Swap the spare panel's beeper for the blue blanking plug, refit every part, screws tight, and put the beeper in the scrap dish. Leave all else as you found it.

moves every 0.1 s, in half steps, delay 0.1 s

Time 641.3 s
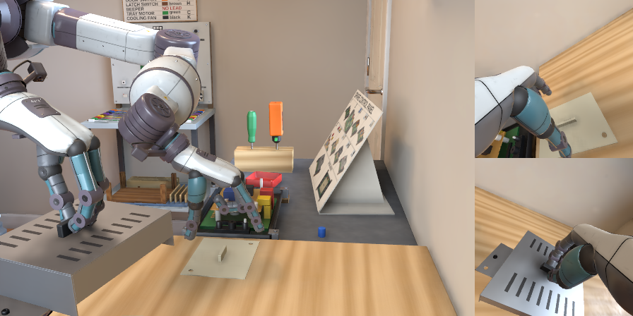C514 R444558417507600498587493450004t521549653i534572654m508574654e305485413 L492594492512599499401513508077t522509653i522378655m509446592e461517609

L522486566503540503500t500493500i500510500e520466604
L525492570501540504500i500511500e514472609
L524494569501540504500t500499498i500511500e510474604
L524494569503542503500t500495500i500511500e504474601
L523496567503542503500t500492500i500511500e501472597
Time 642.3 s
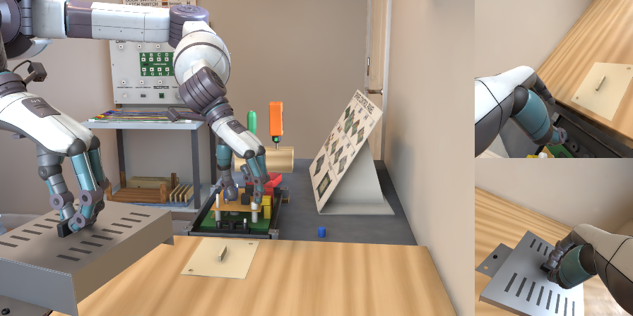C514 R444558418507600498587493450004t521549653i534572654m508574654e305485413 L504588525508600497429508570036t522484653i522410655m509446592e465501655

L523494567502542506500t500501500i501504500e490448550
L524496566501540504500t500497499i501507499m500500498e491448539
L525494563503538503500t500499500i500499500m500500501e490460535
L523494562503536503500t500495500
L522494560501536504500t500498500i500499500m500500501
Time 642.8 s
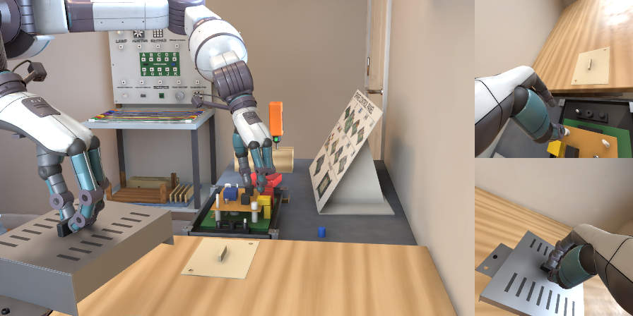C514 R444558417507600498587493450004t521549653i534572654m508574654e305485413 L510587542505600498457504590026t522477653i523415654m509446591e462490667

L523494562501538504500t500497500i500499500
L523496564502540506500
L524494566503540503500
L524494566503542503500e490540519
L523500562503540503500e494532508
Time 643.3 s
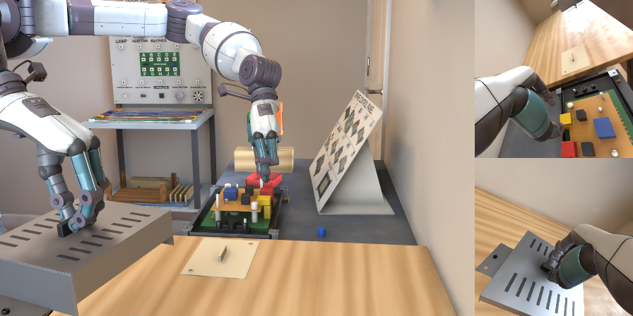C514 R444558418507600498587493450004t521549653i534572654m508574654e305485413 L516585558502600498489502599024t522473653i523412655m509446593e458499678

L521512556503536503500e499530498
L515528542503526503500
L509538523503514503500
L505532509
L500518503
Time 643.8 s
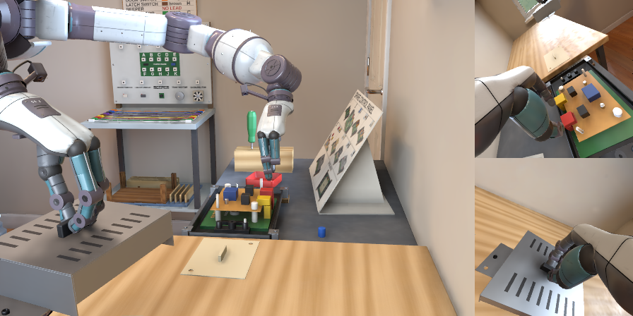C514 R444558418507600498587493450004t521549653i534572654m508574654e305485413 L520589570501600499515501599023t522473653i523412655m509446593e457506678

L500504500
hold
hold
hold
L502510499
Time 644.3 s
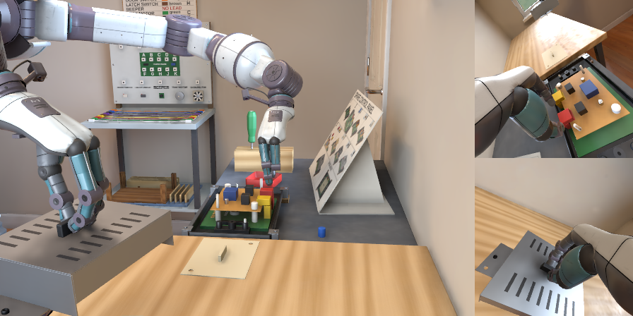C514 R444558417507600498587493450004t521549653i534572654m508574654e305485413 L520591570500600500516500599023t522473653i523412655m509446593e457508678

L502522499
L502536499
L502542499e499520490
L502538499e501516492
L500530500e500514494
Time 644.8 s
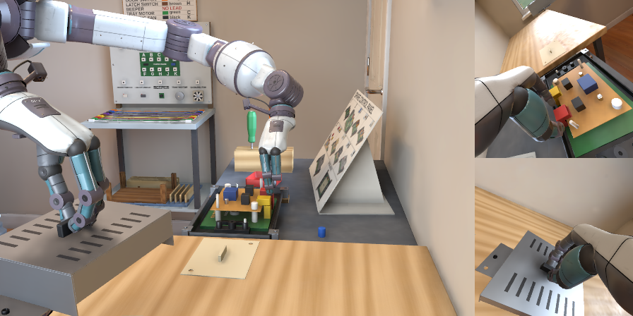C514 R444558417507600498587493450004t521549653i534572654m508574654e305485413 L520599570500600500516500599023t522473653i523412655m509446593e458511676

L498516501e499510498
L500504500e497502500
Le500498500
L497502500498500501500
hold
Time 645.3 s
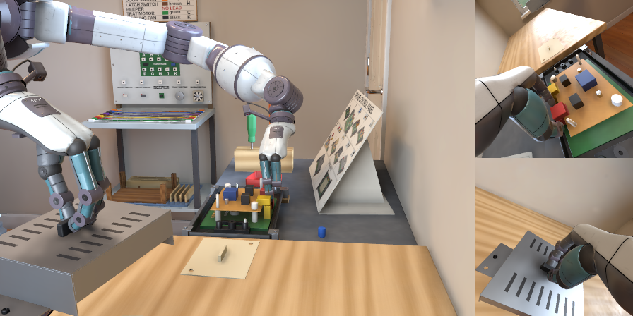C514 R444558418507600498587493450004t521549653i534572654m508574654e305485413 L520602570500600500515500599023t522473653i523412655m509446593e457513675

hold
hold
Rt505527489i496482492m499487493 L500500500
Lt499497500i500503500
Lt499495500i500505500
hold
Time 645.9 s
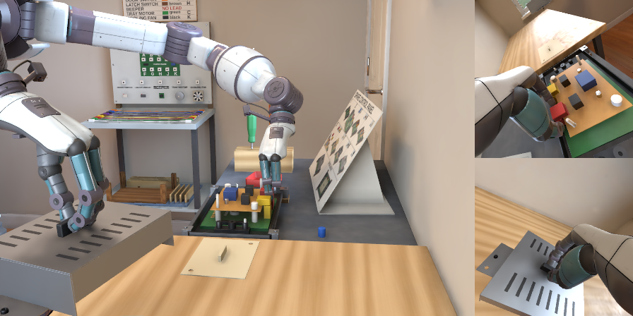C514 R444558417507600498587493450004t521548653i534572654m508573654e305485413 L520602570500600499515501599023t522472653i523412655m509446593e457514675

Lt500496500i500505500
Lt500496500i500505500
Lt500496500i500505500
Lt500501500i501505500
Li501505500
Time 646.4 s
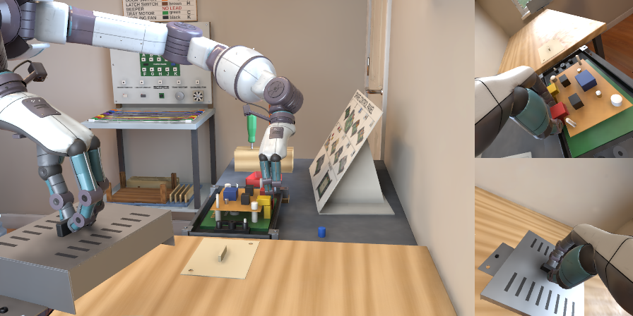C514 R444558418507600498587493450004t521548653i533572654m508573654e305485413 L520602570500600499515501599013t521467653i523420655m509446592e457514675

Lt501494499i501506499
Lt502482496i503516495m500500497
Lt503471491i504525490m500501496
Lt503470490i505527489
L500498500t503470490i505528489m500500496
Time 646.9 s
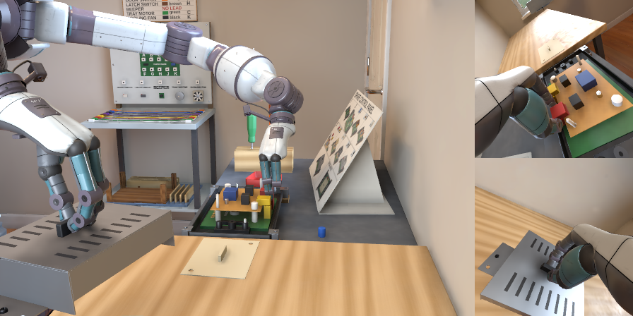C514 R444558417507600498587493450004t521548653i533572654m508573654e305485413 L520602570500600499515501599010t521465653i524423655m509446590e457514675

L500494500m500500496
L498488501m500500496
L497484503m500500496
L496476501
L497470500i500529488m500500496
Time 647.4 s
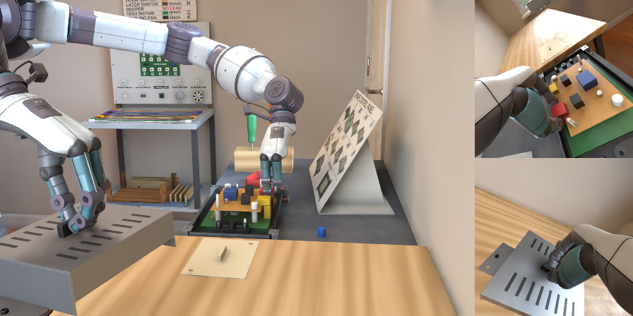C514 R445558417507600498587493450004t521548653i533572654m508573654e305485413 L521602570500600499515501599009t522464653i528422655m509447584e457513676

L497462500
L497460500
L496480501m500499498e501484502
hold
hold
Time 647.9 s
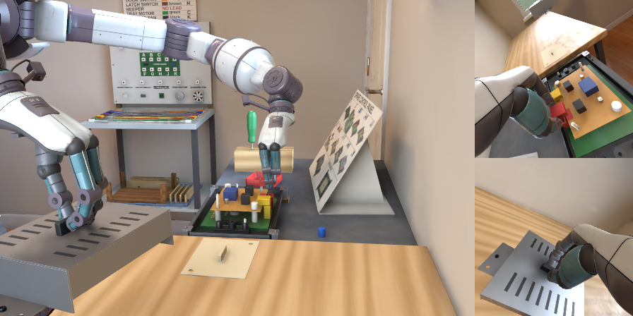C514 R444557418507600498587493450004t521548653i533572654m508573654e305485413 L520595570500600499515501599009t520464653i523422655m509446580e457510677

Lt504471490m500498499
hold
hold
hold
L500498500
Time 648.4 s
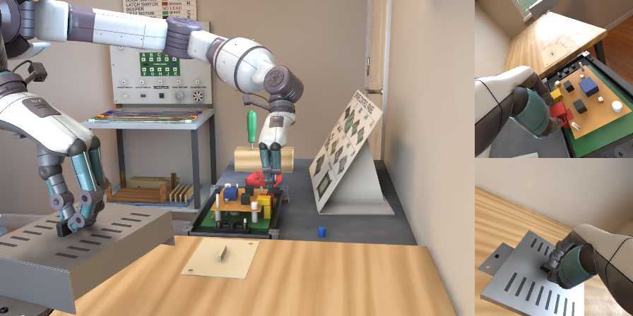C514 R444558418507600498587493450004t521548653i533572654m508573654e305485413 L520595570500600499515501599010t520464653i523422655m509444578e458510677

hold
Lt503471490
Rt504528488i497481492m500488495
hold
L500496500
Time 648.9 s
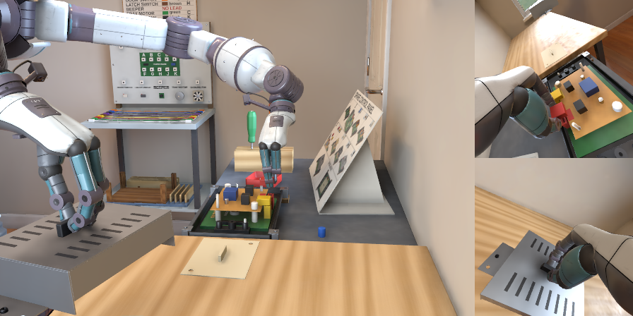C514 R444558417507600498587493450004t521548653i534572654m508573654e305485413 L520595570500600499515501599010t519464653i523422655m509444578e458509677

L500486500
L506474498500498497500
L523472491498496488500
L543482479496496480500
L565494468495494473500e509496477
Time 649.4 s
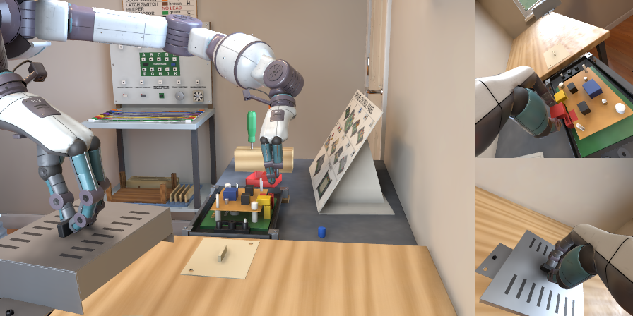C514 R444558418507600498587493450004t521548653i535571654m509573654e305485413 L522590569503600499514501599010t518463653i523422655m509444578e458507677

L575502462494492468500e509500471
L569522467494492471500e508512472
L549548477495494478500e503530476
L528580490497496487500e499546477
L512592495e495554478
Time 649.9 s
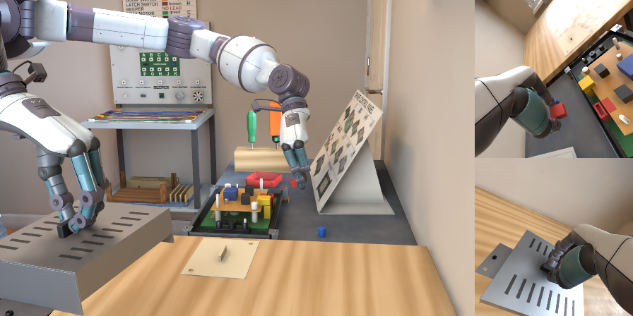C514 R444558417507600498587493450004t521548653i535571654m509573654e305485413 L539594561524597496509502600010t518463653i523422655m509444578e460510670

L502590499e493554482
L498572501e494544487
L500542500e495526491
L498522501e496514495
Rt505528488m499487494 L500510503t503472490e499506498
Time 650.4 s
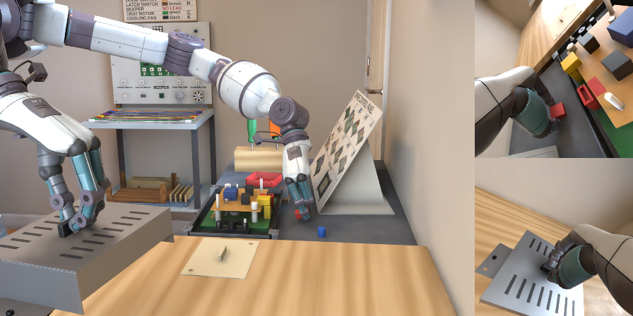C514 R444558417507600498587493450004t521548653i535571654m509573654e305485413 L541613560527596495508503600010t518463653i523422655m509444578e459522665

Le500502500
hold
hold
L500500500
Lt507472491
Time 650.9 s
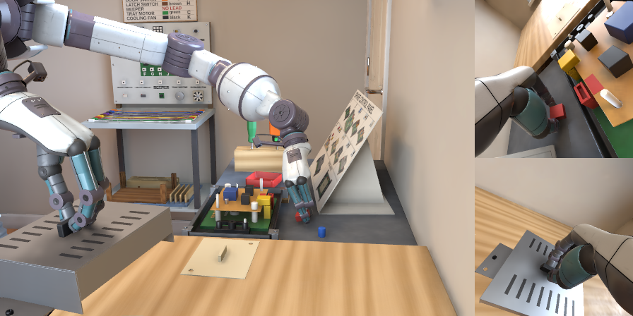C514 R444558417507600498587493450004t521548653i535571654m509573654e305485413 L541614561527596495508503600010t515463652i523423655m509444578e458522665

L500502500
L500502500
hold
hold
Lt504485496i503515495
Lt500499500i500501500
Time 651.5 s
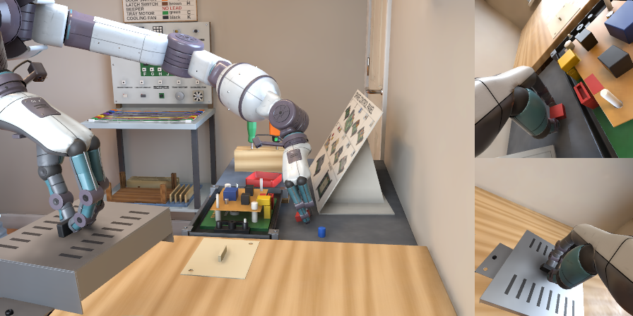C514 R444558417507600498587493450004t521548653i535571654m509573654e305485413 L541614561527596495508503600010t515463652i523423655m509444578e458522665

Rt506529488 Lt500501500i500499500
hold
Lt500500499i499499500
hold
Lt501504500i499495500m500500501
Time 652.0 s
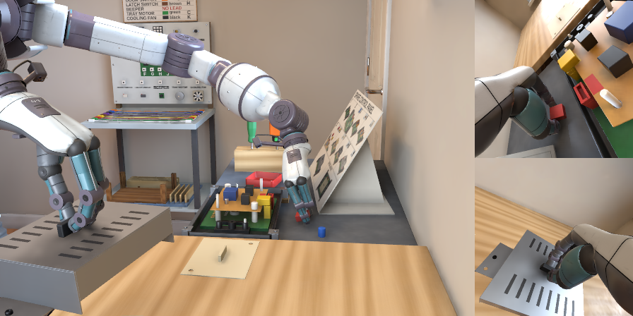C514 R444558418507600498587493450004t522548653i535571654m509573654e305485413 L541614561527596495508503600013t515466653i523421655m509444578e458522665

Lt504508500i499490499m500500502
Lt506509501i499487499m500502508
Lt505504501m500500507
Li500498501m500500507
L500500500t502499501i500502501m499500507
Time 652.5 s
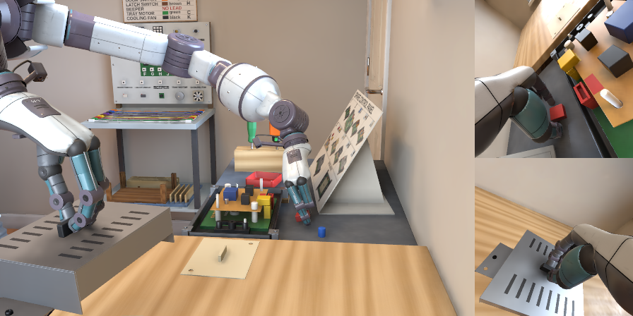C514 R444558417507600498587493450004t522548653i535571654m509573654e305485413 L541614560527596495508503600027t519474653i522409654m509445585e459522665

Lt502499500
Lt503498500i500502500m500501505
Lm500500502
hold
L500494500
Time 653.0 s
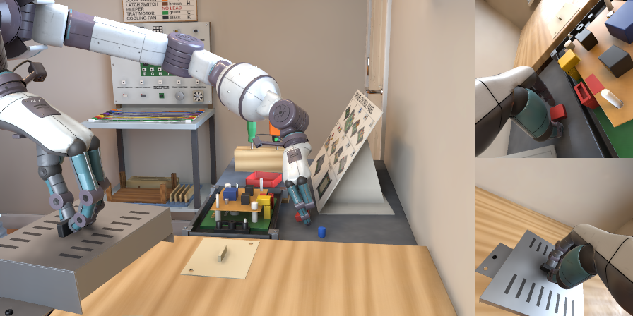C514 R444558418507600498587493450004t522548653i535571654m509573654e305485413 L541614561527596495508502600024t521473653i522411655m509446593e459522665

L500482500t503499500
L498462501t501500500
L494444500t499500500
L482432494501502507500e506456513
L461430488503504516500e509450508
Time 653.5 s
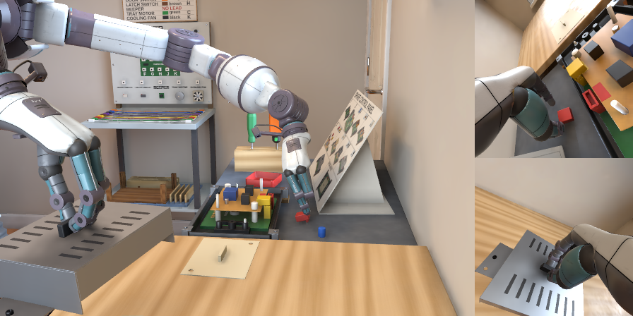C514 R444558418507600498587493450004t522548653i535571654m509573654e305485413 L540606560527596495508503600024t522472653i522411655m508446593e459519667

L443428483505506522500e508450504
L434428480505506525500e507454502
L432440479506506526500e506464495
L432466479506506526500e507480489
L445494481505506522500e506498485
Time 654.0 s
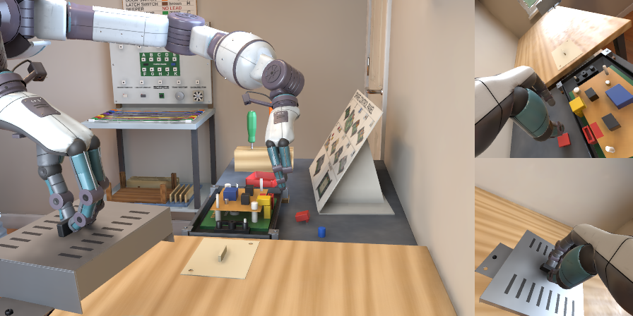C514 R444558417507600498587493450004t522548653i535571654m509573654e305485413 L524589556509600498513500599024t522472653i522411655m508446592e460506669

L470514489502504514500e502508487
L487522498e502514490
hold
hold
L500496500500500500500
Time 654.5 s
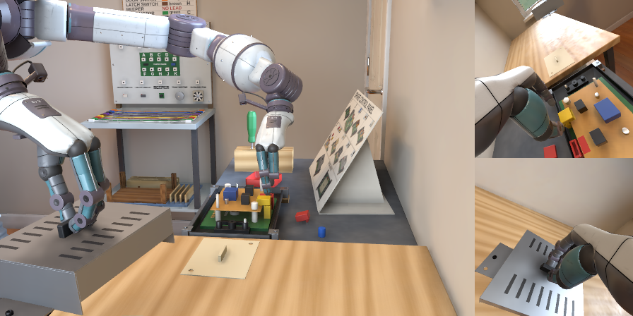C514 R444558418507600498587493450004t522548653i535571654m509573654e305485413 L518592554500600500515500599024t522472653i522411655m508446592e461508667

Rt507529488
hold
hold
hold
L500510500
L498522501
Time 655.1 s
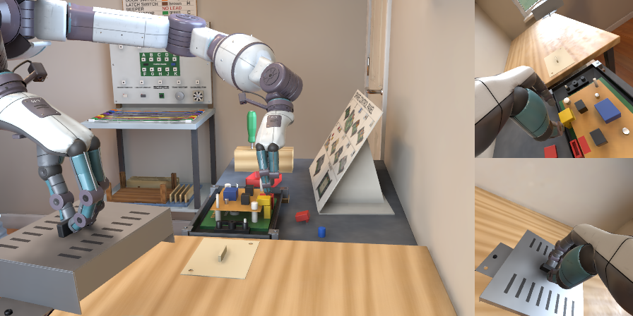C514 R444558417507600498587493450004t522548653i535571654m509573654e305485413 L518592554500600500515500599024t522472653i522411655m508446592e461507667

L497536500
L498542501
L497538500
L500528500
L500514500
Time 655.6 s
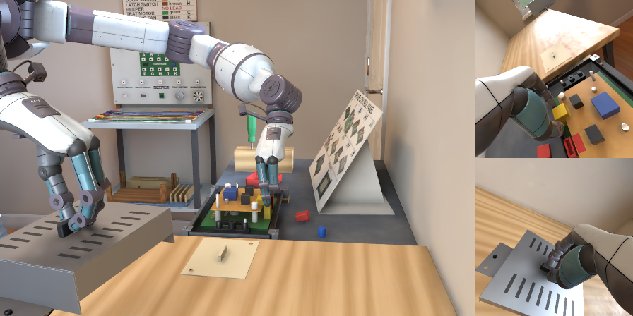C514 R444558417507600498587493450004t522548653i535571654m509573654e305485413 L518600554500600500515500599024t522472653i522411655m508446592e461513665

hold
L500500500500500500500
hold
L498500501t500498500i500503500
Lt500495500i501506500
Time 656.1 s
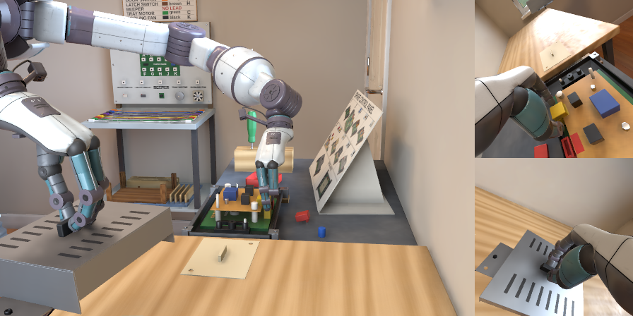C514 R444558417507600498587493450004t522548653i535571654m509573654e305485413 L518602554500600500515500599024t522472653i522411655m508446592e461514665

Li501506500
Lt500495500i501506500
Lt499496500i500506500
Lt499496500i500506500
Lt499496500i500506500
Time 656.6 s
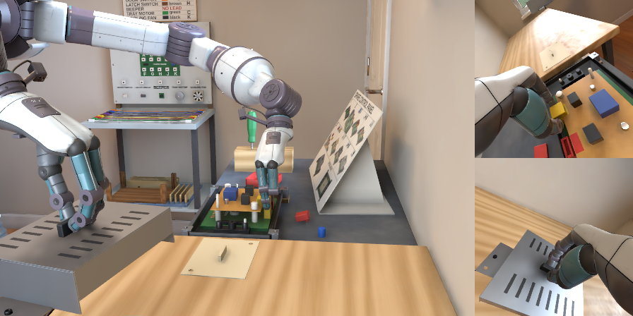C514 R444558417507600498587493450004t522548653i535571654m509573654e305485413 L517602554500600500515500599014t522466653i523419655m508446593e460514665

Lt501495498i501507498
Lt502484495i503517494m500500497
Ri495481491 Lt503474491i505526490m500501496
Lt503472490i505528489
L500494500t503472491m500500496
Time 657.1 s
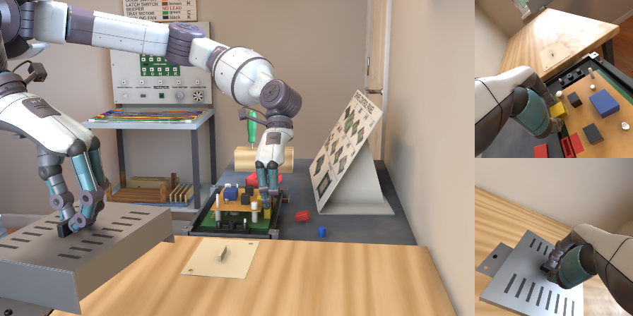C514 R444558417507600498587493450004t522548653i534571654m509573654e305485413 L518602554500600500515500599010t522464653i524422655m508446590e460514665

L500490500i504528489m500500496e503490497
L500484500m500500496e503486500
L500480500m500500496e501486502
L498474501e503486503
L498470501m500500496
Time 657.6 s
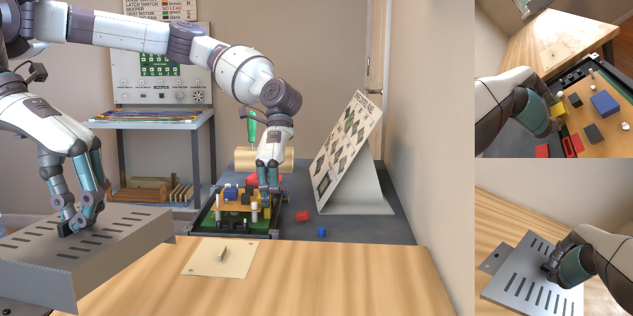C514 R444558417507600498587493450004t522548653i533571654m509573654e305485413 L518600554500600500515500599009t522463653i525422655m508446584e461513665

L497476503
L497484500t505473491m500499497
L502486499
hold
hold
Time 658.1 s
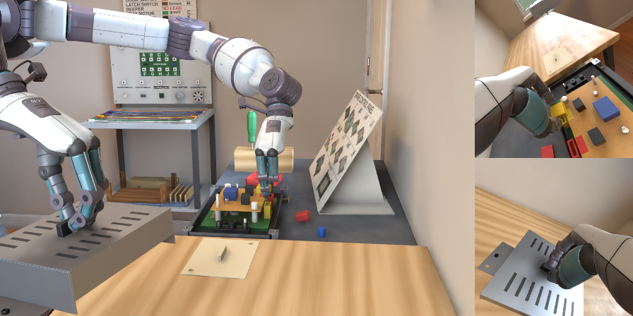C514 R444558417507600498587493450004t522548653i533571654m509573654e305485413 L518595554500600500515500599010t521463653i526422655m508445580e461509666

Lm500499499
L500498500
L500486500
L502470506
L511458525500500497500e497474524
L520458548499498493500e491472542
L532470575497496490500t506473491e482480560
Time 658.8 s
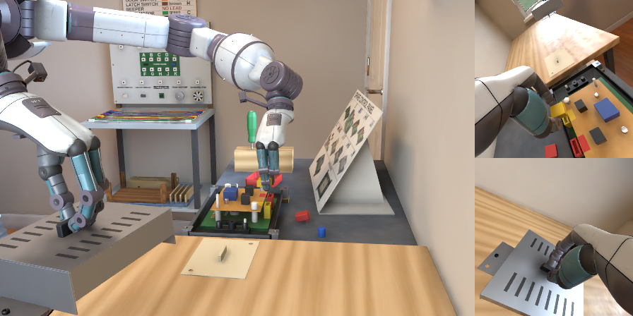C514 R444558417507600498587493450004t522548653i533571654m509573654e305485413 L519590556501600500515500599010t521463653i526422655m508444579e461507668

L541488591495496488500e476494565
L546500600497496487500e475502566
L547502599498496486500e472504563
L546500600498496486500e471506561
Rt506529488i497482492 L546498597497496484500e470504557
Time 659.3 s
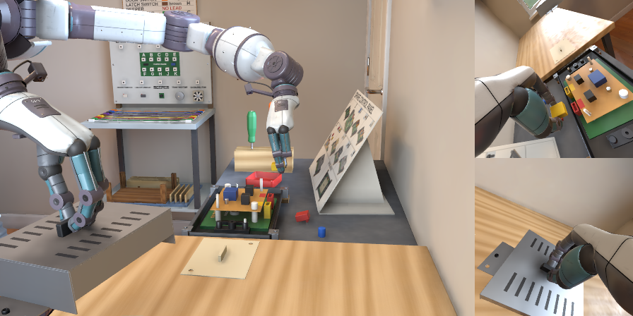C514 R444558418507600498587493450004t522548653i533571654m509573654e305485413 L529586578512599498512501599010t522463653i526422655m508444579e455505684

L544508599498496486500e470508551
L545518596497494487500e472514545
L540540587497496487500e476528533
L534568571498496488500e481540521
L524588547e488550502
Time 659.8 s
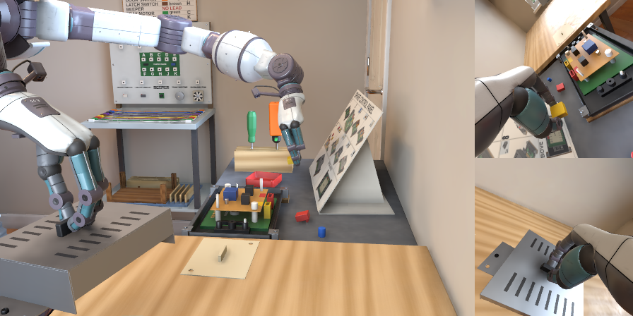C514 R444558418507600498587493450004t522548653i533571654m509573654e305485413 L541590602524597496508503600010t522463653i526422655m508444579e448508697

L514598525499498496500t506472490e495554488
L506586508500500497500e499544483
L500568503e500536484
L499542498e499522490
L499520498e499510496
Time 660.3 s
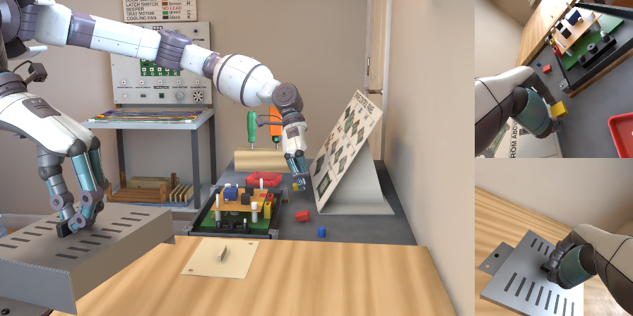C514 R444558417507600498587493450004t522548653i533571654m509573654e305485413 L545611609527596496507503600010t523463653i526422655m508444579e447520694

L500510500e500504497
hold
hold
hold
Lt503486496i501515495
L500500500t500499500i500501500
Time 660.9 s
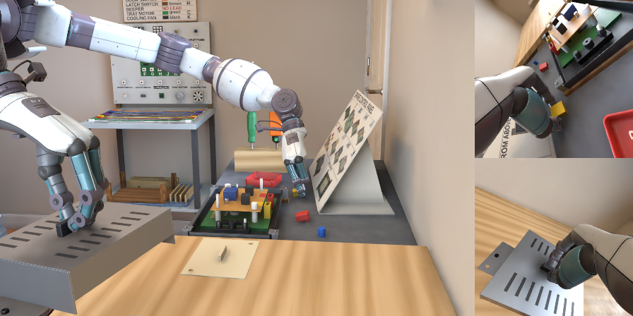C514 R444558417507600498587493450004t522548653i533571654m509573654e305485413 L545614609528596496507502600010t523463653i525422655m508444579e447522693

Lt500501500i500499500
hold
Lt500501500i500500499
Li500499500
Lt500505500i500495500m500500501
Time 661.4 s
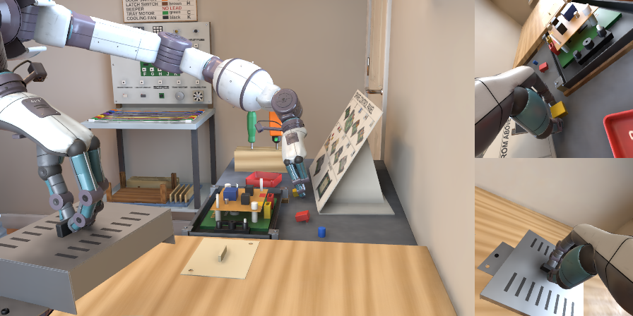C514 R444558417507600498587493450004t522548653i533571654m509573654e305485413 L545614609528596496507502600013t523465653i525419655m508444579e447522693

Lt499509500i498491500m500501506
Lt498510500i497492500m500500507
Lt498508500i497496500m500500507
Lt499505500m500500507
Lt499500500m500500503
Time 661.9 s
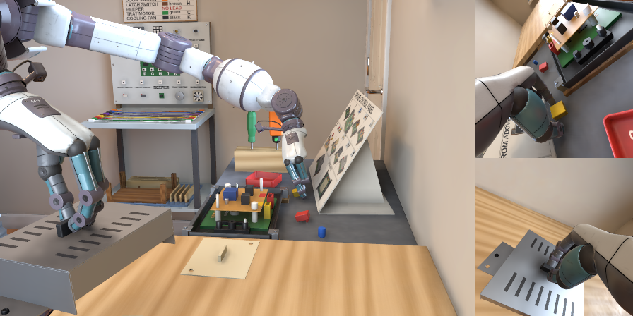C514 R444558417507600498587493450004t522548653i533571654m509573654e305485413 L545614609528596496507502600027t522475653i523410655m508444585e447522693

Lt500497500m500500503
Lm500500502
L500492500
L498478501m500500502
L498466501m500500502
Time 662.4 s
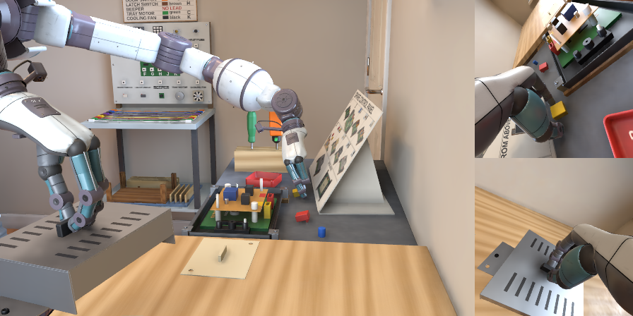C514 R444558417507600498587493450004t522548653i533571654m509573654e305485413 L545614609527596496507502600025t521473653i522410655m509445591e447522694

L500462500
L500472500m500501501
L500486500
hold
hold
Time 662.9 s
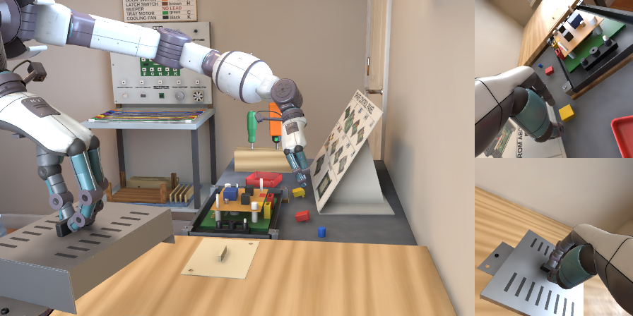C514 R444558417507600498587493450004t522548653i533571654m509573654e305485413 L545607609528596496507502600025t521473653i522411655m509446592e446518696

hold
Lt500501500i500498500m500500501
Rt505529488 Lt500509502i501489502m499499514
Lt500523502i505474502m498488538
Lt500533500i509466499m497455556
Lt501527499i508476498m500429547
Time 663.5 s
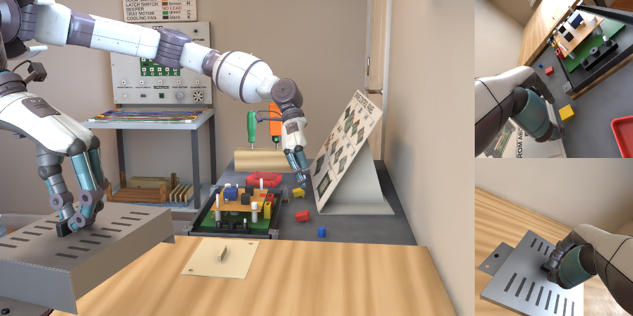C514 R444558417507600498587493450004t521548653i533571654m509573654e305485413 L545607609528596496507502600040t521482655i523399657m508445608e446518696

Lt500520497i507484497m502436524
Li504493498m503464504
Lm502487499
Lt500502499
L498492501t500495501i500502500m500504500
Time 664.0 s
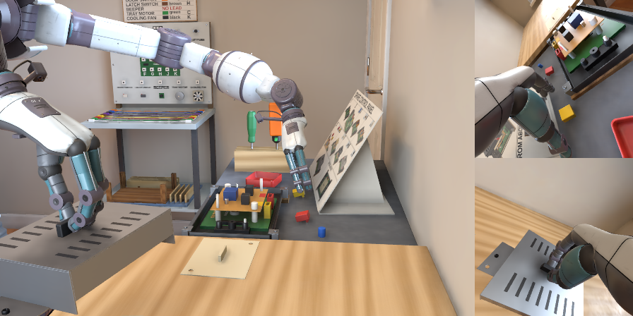C514 R444558417507600498587493450004t521548653i533571654m509573654e305485413 L545607609528596496507502600119t521513652i533373655m509372654e446518696

L497476500500498500500t500491501i500506500m500509500e499480508
L490462495498492501500t500488501i500508500m500512500e494468518
L477456488497482503500t500488500i501507499m500512500
L463464481495472504500t500489500i501507499m500511500
L455474478494464505500t500489500i500508499m500511500
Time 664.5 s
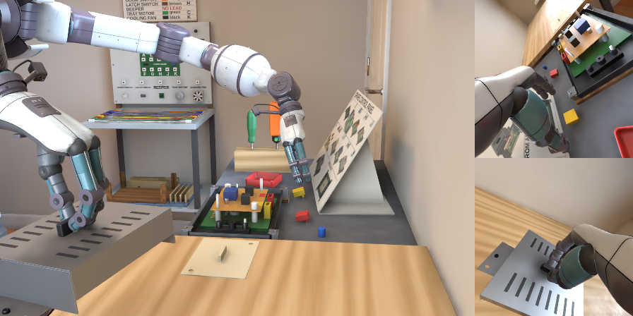C514 R444558417507600498587493450004t521548653i533571654m509573654e305485413 L543600608527596497501503600098t522501653i533382655m509383654e445513699

L454482476494462505500t500489500i500510500m500511500
L454486476495462507500t500489500i500510500m500511500e494442521
L455484475495464507500t500489500i500511500m500511500e499438511
L456486479495466507500t500490500i500511500m500511500e496456511
L458486481495468507500t500491500i500511500m500512500e489492515
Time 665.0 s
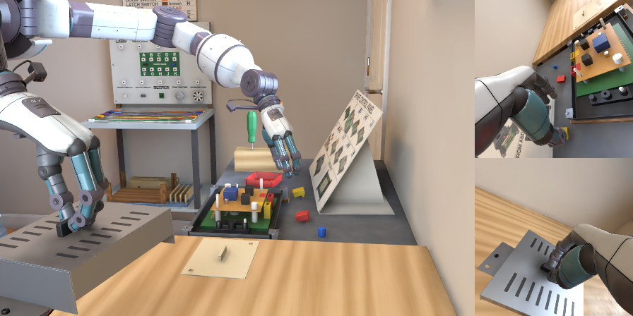C514 R444558418507600498587493450004t521548653i533571654m509573654e305485413 L531595602523597501469507595066t522484653i534397655m509400654e443500706

L456488479495466507500t500491500i500511500m500512500e480530522
L457484477494462505500t500491500i500511500m500510500e478542524
L455486478494460505500t500491500i500507500m500505500
L455482475494460505500t500498500i500505500m500503500
L455482475494462505500t500497500i500504500
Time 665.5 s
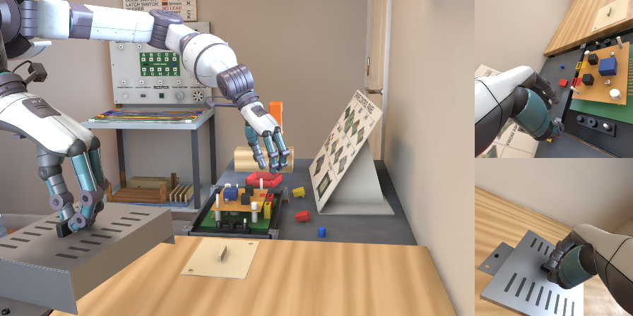C514 R444558418507600498587493450004t521548653i533571654m509573654e305485413 L519592597517599503441508580036t522471653i534413655m509416654e439504710

L454486476494462505500i500502500
L455486478494460505500t501489498i499506499m500506499
L454484476494460505500t500498500i500501500m500501500
L454484476495462507500t500494499i500504499m500503499e510514484
L454484476497462505500t499504501i500498501m500497501e515510477
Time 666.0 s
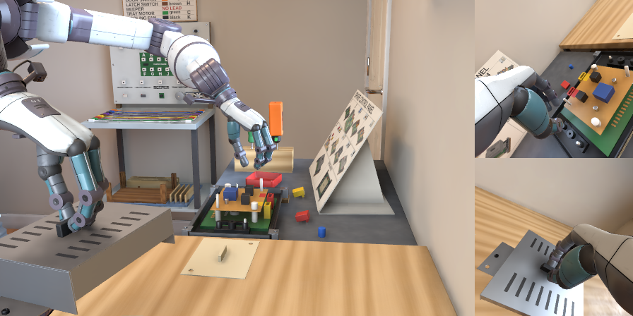C514 R444558418507600498587493450004t521548653i533571654m509573654e305485413 L508588591511599501416508554023t522463652i533419654m509420654e438511710

L454486476497462505500i500498500e518510474
Rt505529488i497483493m499488494 L452490475495462507500
L458500478496466508500
L465512480498472507500
L477530488500482503500
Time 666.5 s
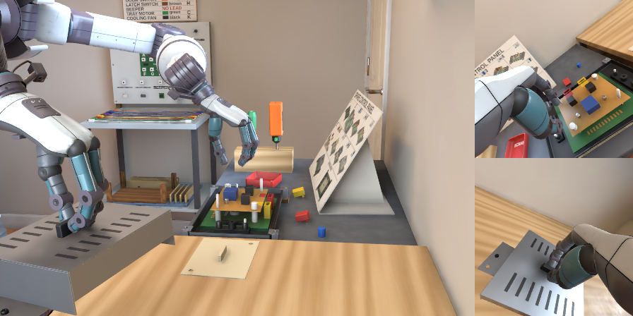C514 R444558417507600498587493450004t521548653i532572654m509573654e305485413 L496584585505600499403505524029t521467653i533417654m509417655e441515705

L488536495501492502500
L497524500
hold
L500500500500500500500
hold
